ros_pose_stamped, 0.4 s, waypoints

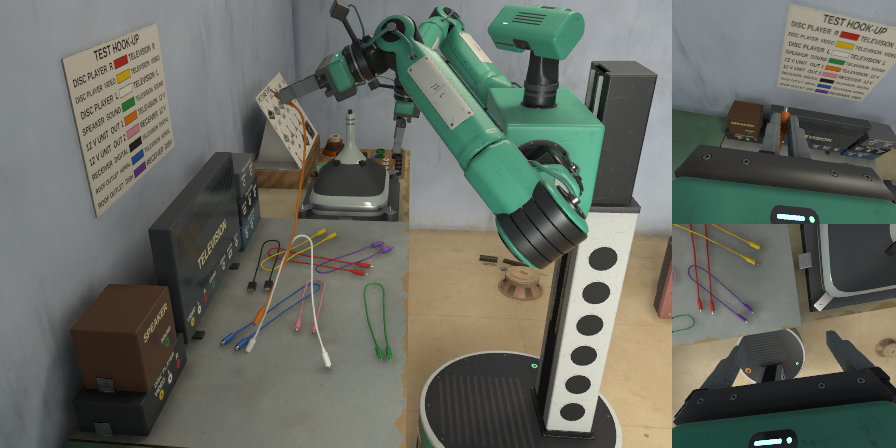R 375 -199 271, 15 0 -99, 0 -100 0, 110. L 559 395 551, 92 0 -40, 0 -100 0, 11. Base. Camera 357 1402 809, 11 -89 -44, -99 -11 -2
right_pose: {position: {x: 0.3754, y: -0.1993, z: 0.2710}, orientation: {x: 0.997, y: 0.000, z: 0.073, w: 0.002}}
right_gripper: {position: 0.1100}
left_pose: {position: {x: 0.5592, y: 0.3953, z: 0.5515}, orientation: {x: -0.837, y: 0.000, z: -0.546, w: 0.003}}
left_gripper: {position: 0.0106}
base: {forward: 0.0000, left: 0.0000, turn_left: 0.000}

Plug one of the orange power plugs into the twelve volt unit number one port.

right_pose: {position: {x: 0.3750, y: -0.1986, z: 0.2713}, orientation: {x: 0.997, y: 0.000, z: 0.073, w: 0.002}}
left_pose: {position: {x: 0.5588, y: 0.3966, z: 0.5504}, orientation: {x: -0.838, y: 0.000, z: -0.546, w: 0.001}}
left_gripper: {position: 0.0000}
base: {forward: 0.0000, left: 0.0001, turn_left: 0.000}
